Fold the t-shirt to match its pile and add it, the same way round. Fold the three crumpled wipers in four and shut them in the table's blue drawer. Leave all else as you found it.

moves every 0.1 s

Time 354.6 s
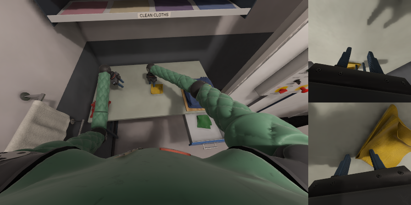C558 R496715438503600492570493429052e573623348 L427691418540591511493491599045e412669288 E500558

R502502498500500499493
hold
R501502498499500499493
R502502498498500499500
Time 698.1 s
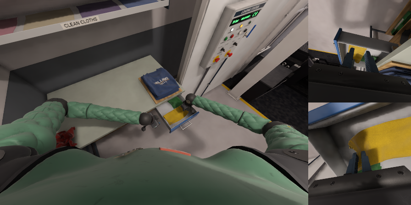C558 R577731372500600504413502451011e659630285 L510705330542587527447500585030e365626316 E500558

R488482492e499497506
R488483492501500498500
R488485492501500497500
R486487492502500496500
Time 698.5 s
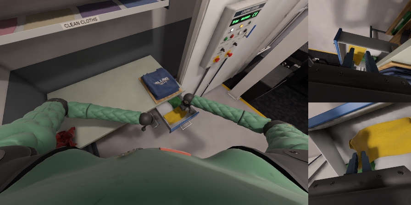C558 R572725369504600506413507451011e660629286 L510705330542587527447500585030e366626316 E500558

R485489491502500496500
R484490490502500496500
R483492489502500496500
R483494489502500496500
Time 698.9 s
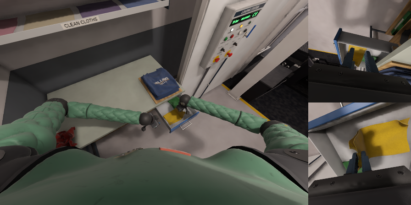C558 R566722365510599509413513452011e658631287 L510705330542587527447500585030e366626316 E500558

R482496490502500496500
R483498490502500496500
R484500490502499496500
R483501489503499496500
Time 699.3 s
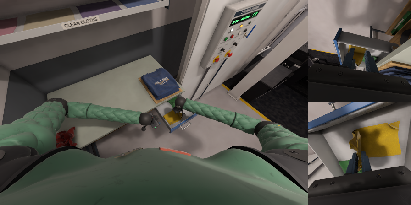C558 R559722361515598512415519451011e654635288 L510705330542587527447500585030e366626317 E500558

R484502490503499496500
R484502491502499496500
R485503491502499496500
R486505491
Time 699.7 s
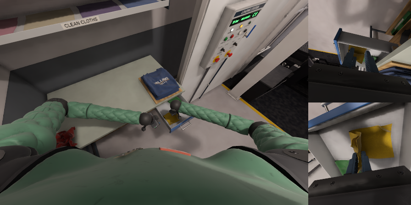C558 R554723358520597515416525451011e649639289 L510705330542587527447500585030e366626317 E500558

R487507491501499498500
R486509492
R487510492501499499500
R488510492
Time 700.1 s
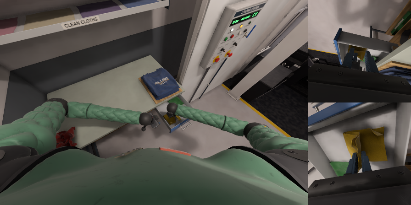C558 R548728354521596517418527450011e645643288 L511705330542587527447500585030e366626317 E500558

R488510492e489507504
R489510493499500501500
R491510495499500502500
R492510495499500502500
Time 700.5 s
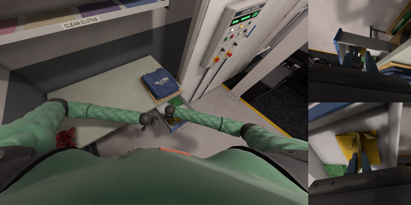C558 R544733352520597516417525450011e642646289 L511705330542587527447500585030e366626317 E500558

R493509496499500502500
R494508496499500503500
R495508496499500503500
R496508496498500502500
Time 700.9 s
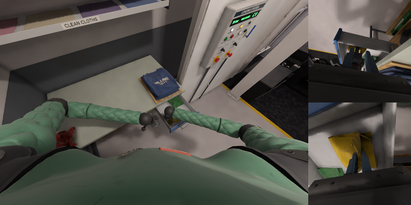C558 R542736351517598515416522450011e641647287 L511705330542587527447500585030e366626317 E500558

R497506497499500502500
R498503498499500502500
hold
R499499499
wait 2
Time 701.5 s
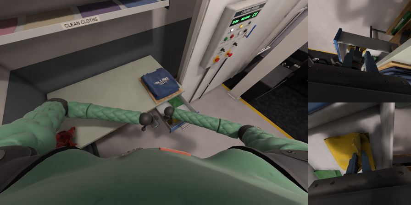C558 R541739350514598513416519449011e640648287 L511705330542587527447500585030e366626317 E500558

R499499499
R497499498499500501513
R496499497499500502500
R496499497499500502500
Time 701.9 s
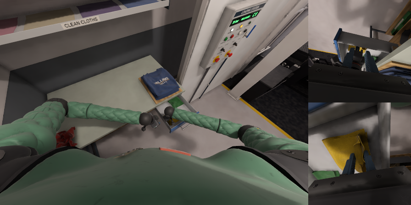C558 R540739350513598512416517449024e640648287 L511705330542587527447500585030e366626317 E500558

R497499497499500502500
R498499498499500503500
R499499498498500503500
R498499498497500504500
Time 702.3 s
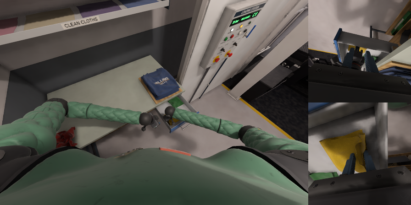C558 R539739349509599509415512449024e640648286 L511705330542587527447500585030e366626317 E500558

R496498498497500505500
R495498497497500506500
R495498496497500506500
R495499496497500506497
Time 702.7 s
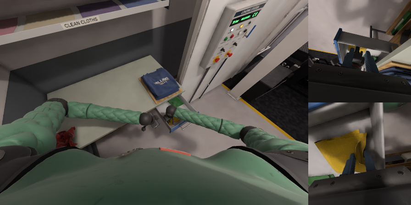C558 R537739348501600504414503448024e642648285 L511705330542587527447500585030e366626317 E500558

R496499496497500505500
R496498497497500505500
R496498497498500504500
R496497497498500503497
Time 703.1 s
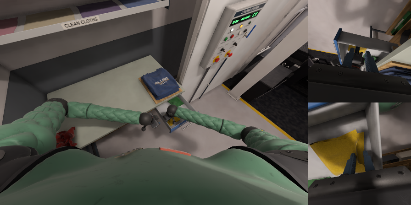C558 R536738347495600501414496448021e642647284 L511705330542587527447500585030e366626317 E500558

R496496497
R497494498499500502500
R499492498
R501489498
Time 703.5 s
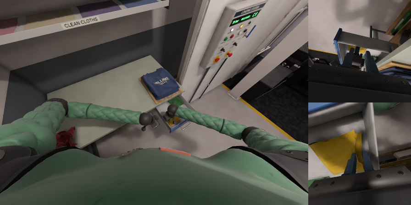C558 R535736346492600499415493448018e643647284 L511705330542587527447500585030e366626317 E500558

R501486498501500499500
R502483499e504494505
R502481499501500500500e506493505
R503482498501500500500e506493504
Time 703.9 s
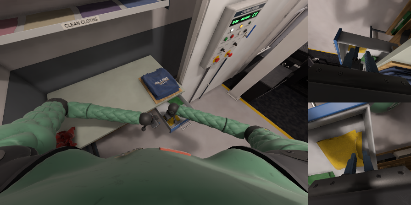C558 R536729346492600501415494448018e646644285 L511705330542587527447500585030e366626317 E500558

R502484498
R503487499501500499500
R505491499
R508494499501500499500
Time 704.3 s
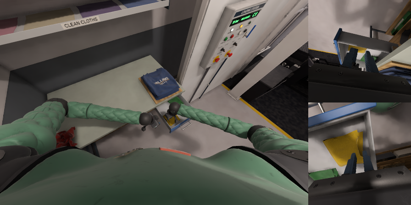C558 R537725346493600502414495448018e648642285 L511705330542587527447500585030e366626317 E500558

R511495501502499499500
R513495502502499499497
R515496503
R516497504501500499500
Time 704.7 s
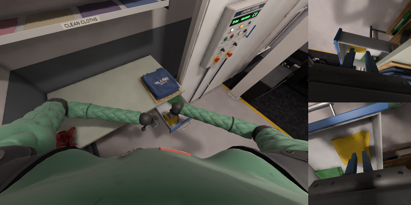C558 R543724347494600504415497448015e652639283 L510705330542587527447500585030e366626317 E500558

R515497504
R513497503501499499500
R510497502502499498500
R506498501
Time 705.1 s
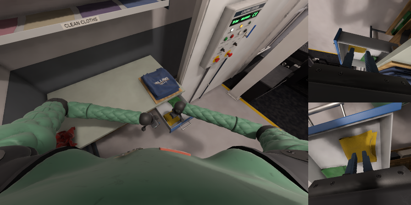C558 R548723349496600506415500447015e655637282 L510705330542587527447500585030e366626317 E500558

R502498500
hold
hold
hold
R500503498500500500497
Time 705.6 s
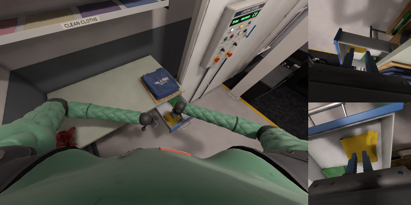C558 R549723349496600506415500447015e655636282 L510705330542587527447500585030e366626317 E500558

R501507498
R501513496501500501500
R501517495502500501497
R502522495
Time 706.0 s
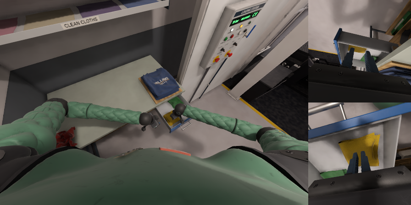C558 R550730348495600507415500447009e655638280 L510705330542587527447500585030e366626317 E500558

R502522495501500501497
R502520496501500501500
R502516497502500500497
R500512498
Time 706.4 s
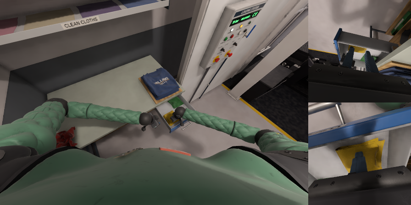C558 R550738346495599509415500447000e654640278 L510705331542587527447500585030e366626317 E500558

R500509498
R500507500
R499506500e496502505
R499504499
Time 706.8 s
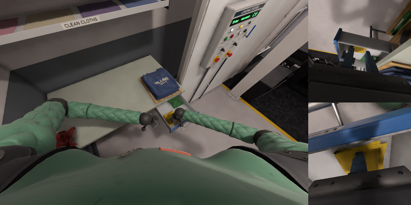C558 R550741347495599509415500447000e653641278 L510705331542587527447500585030e366626317 E500558

R499503499
R499501499
R498501501
R497501503
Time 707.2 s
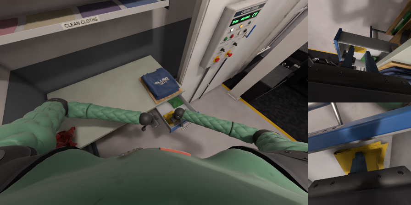C558 R550742347495599509415500447000e652642278 L510705331542587527447500585030e366626317 E500558

R496500504
R495501506501500501500
R494501508
R493500510501500501500
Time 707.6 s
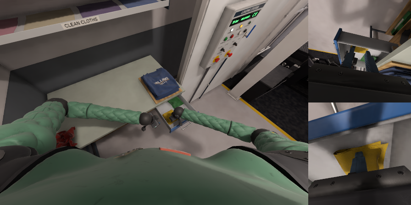C558 R549742349494599510415500447000e651642280 L510705331542587527447500585030e366626317 E500558

R492501512501500501500
R492501512502500501500
R491500513
R490501513502500501500
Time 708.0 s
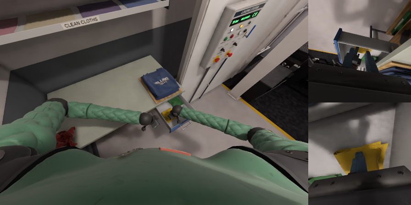C558 R545742355493599511415500447000e648644282 L510705331542587527447500585030e366626317 E500558

R490501513
R492500512
R492501512501500501500
R491501513502500501500
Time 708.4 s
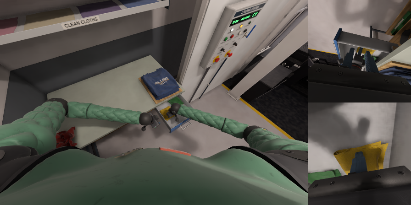C558 R542742361492599513415500447000e645645285 L511705331542587527447500585030e366626317 E500558

R491500513
R491501513502500501500
R491501514
R490501514
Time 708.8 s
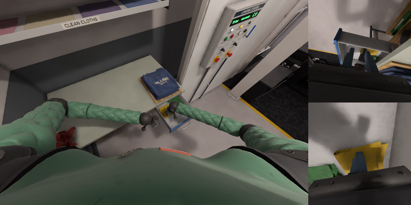C558 R539742366491598515415500447000e641647288 L511705331542587527447500585030e366626317 E500558

R490501514501500501500
R491501513502500501500e488502512
R491501512
R492501511
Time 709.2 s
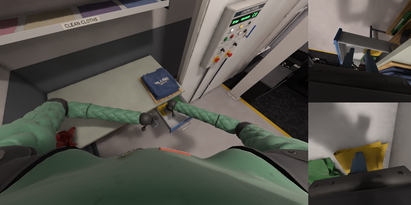C558 R535742372490598516415500447000e637648292 L511705331542587527447500585030e366626317 E500558

R493501509501500501500
R495501507
R497501504
R498501501501500500500
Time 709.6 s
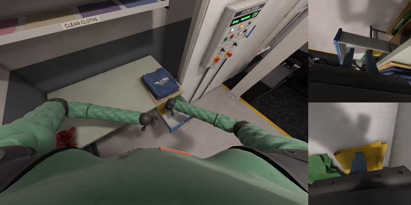C558 R533742375489598517415500447000e635648293 L511705330542587527447500585030e366626317 E500558

hold
hold
hold
R500498499
R500496499
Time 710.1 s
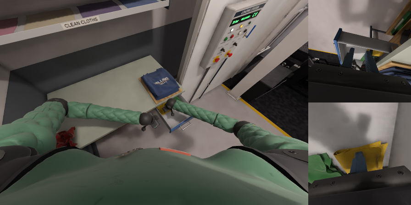C558 R533741375489598517415500447000e635648293 L511705330542587527447500585030e366626317 E500558

R500493499
R500489498
R500486497
R501484496
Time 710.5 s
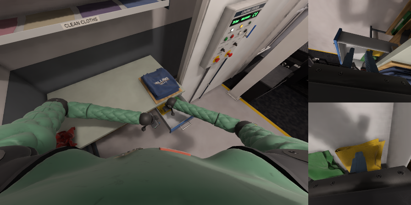C558 R533737374489598518415500447000e637647293 L511705330542587527447500585030e366626316 E500558

R502483495
R503482495
R503482495
R503482494
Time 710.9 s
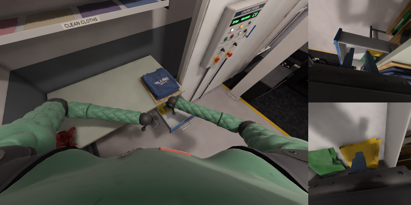C558 R534730372489598518415500447000e640645292 L511705330542587527447500585030e366626316 E500558

R504480492
R506478489501500501500
R507476486
R509475484501500501500e517488495
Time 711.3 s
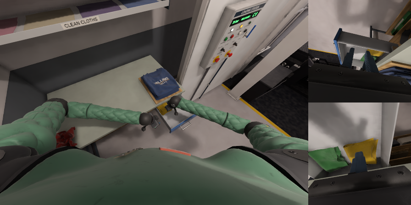C558 R537723368488598518415500447000e646642289 L511705330542587527447500585030e366626316 E500558

R509475483
R509478484501500500500
R506483488501500500500
R505488492501500500500
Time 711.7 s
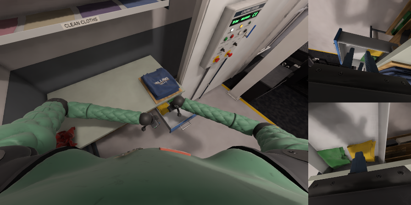C558 R540713362488597520415500447000e653637286 L510705330542587527447500585030e366626317 E500558

R502494495
hold
hold
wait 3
R500498500
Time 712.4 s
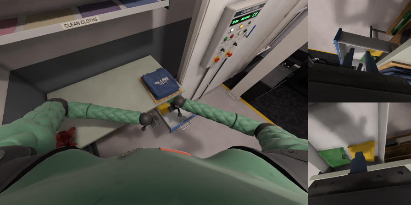C558 R541712361488597520415500447000e654636285 L510705330542587527447500585030e366626317 E500558

hold
hold
hold
R501498499501497501510
R504496499502493501500
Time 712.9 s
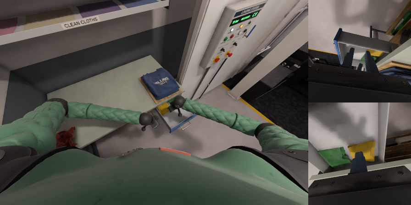C558 R541712362487597520416500445003e654636285 L510705330542587527447500585030e366626317 E500558

R508494499502490502500
R510493499502489502505
R514492500502488502500
R516490500503487502505
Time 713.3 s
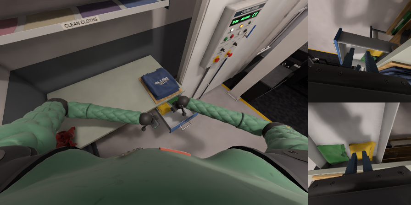C558 R545710362482596521424500435015e660630284 L510705330542587527447500585030e366626317 E500558

R520488500503486503500
R521487500503486503505
R522486501502485503500
R522486501502485503505
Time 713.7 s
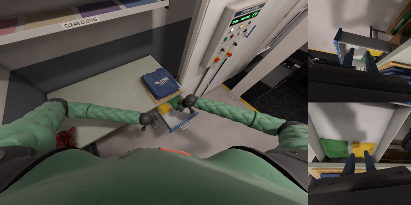C558 R553706362474594520439500421025e669619282 L510705330542587527447500585030e366626317 E500558

R523487502502485503500
R524487502502484504505
R522488501502485504500
R522488501502485504505
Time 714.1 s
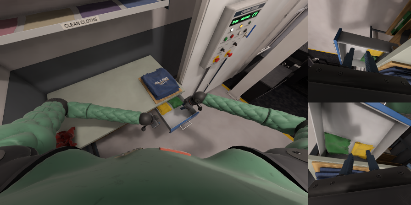C558 R564700364464592516460500408035e677608279 L510705330542587527447500585030e365626317 E500558

R519489502501485504500
R518491503501486504504
R516492503501487504500
R515492503501487504505
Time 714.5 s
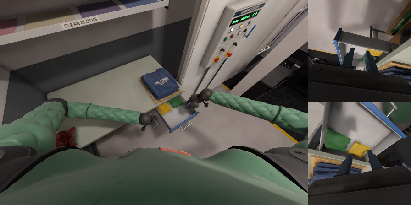C558 R572697365456589509480500402044e680601278 L510705330542587527447500585030e365626317 E500558

R516492504501486505500
R516493504500486506504
R518494504500486506500e501494505
R517494504500487505505e500496506
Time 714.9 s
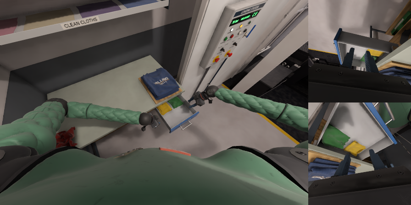C558 R579695367448585500500500400053e682597277 L510705330542587527447500585030e365626317 E500558

R517493505500487505500
R517493505499486506504
R516493505499486506500
R515493505499486506505
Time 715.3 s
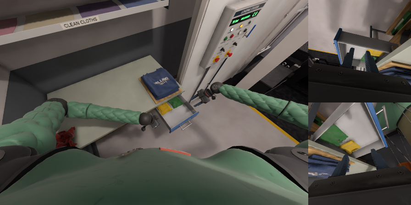C558 R587692369442581488519500402062e682597278 L510705330542587527447500585030e365626316 E500558

R514494505499487505500
R514494504499488505504
R512495503498488505500
R511496503498488504505
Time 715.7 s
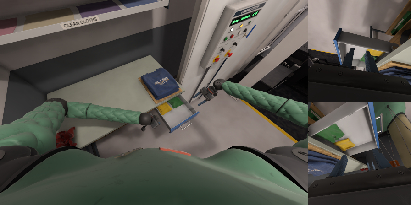C558 R593690372439576476537500407071e680598281 L510705330542587527447500585030e365626316 E500558

R508496503498489503500
R507496502498491503504
R504497501498492503500
R503498500498493503500
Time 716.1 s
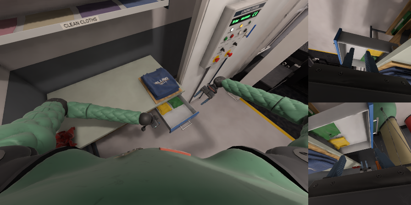C558 R596690373440572465550500413080e678601285 L510705330542587527447500585030e365626316 E500558

R501498500
R500498499500498500500
hold
hold
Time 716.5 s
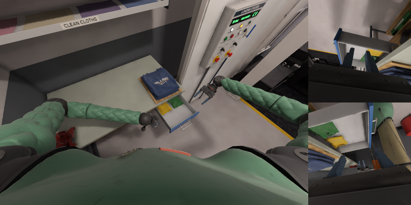C558 R597690373440571462553500416080e677601286 L510705330542587527447500585030e365626316 E500558

hold
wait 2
L501497501
L503495505501500499500e505503500
L506493510502499499500e505507498
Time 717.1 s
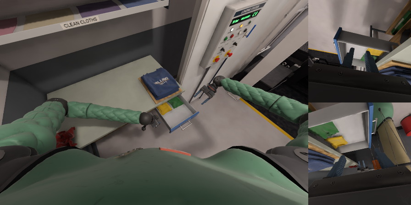C558 R597690373440571462553500415080e677601286 L511704331542586527447500585030e365626316 E500558

L508491513502498499500e507510496
R499498499 L511487518503498499500e509512496
L512484522504497498500e510514494
L512483526504497498500e511517492
